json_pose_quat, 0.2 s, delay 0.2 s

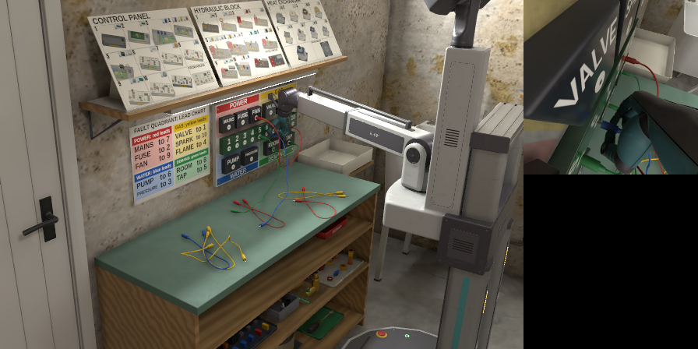R 833 -248 222, 44 41 -80, -8 -87 -49, 0, tips 17 36 103, 19 59 105, 6 33 77, -8 30 70, -18 31 62. Base. Camera -436 1900 1027, 48 -79 -37, -85 -53 2
{"arm": {"position": [0.833, -0.248, 0.222], "rotation": [0.240, -0.943, 0.097, -0.210], "gripper": 0.000, "thumb": [0.017, 0.036, 0.103], "index": [0.019, 0.059, 0.105], "middle": [0.006, 0.033, 0.077], "ring": [-0.008, 0.030, 0.070], "little": [-0.018, 0.031, 0.062]}, "base": [0.000, 0.000, 0.000]}

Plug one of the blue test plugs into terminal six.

{"arm": {"position": [0.846, -0.247, 0.221], "rotation": [0.241, -0.943, 0.096, -0.210], "thumb": [0.020, 0.053, 0.094], "index": [0.023, 0.042, 0.093], "middle": [0.006, 0.032, 0.072], "ring": [-0.008, 0.029, 0.065], "little": [-0.016, 0.031, 0.059]}}
